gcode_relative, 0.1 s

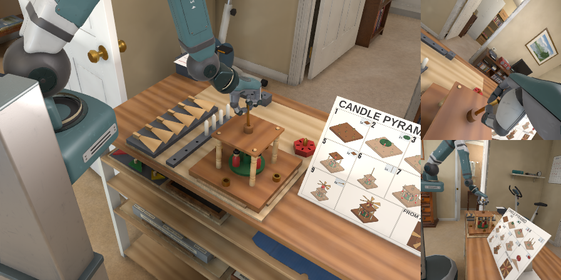R 439 -303 225, 9 -16 -98, 81 -57 16, 0, tips 17 34 106, 19 52 108, 6 45 63. Base. Camera -418 -545 843, 72 30 -63, 38 -92 -1

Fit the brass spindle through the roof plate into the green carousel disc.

G91 G1 X-0.7 Y2.0 Z-0.7 A0.0 B0.0 C0.0 S0.5
M100 (index) 0.5 -1.0 -0.7
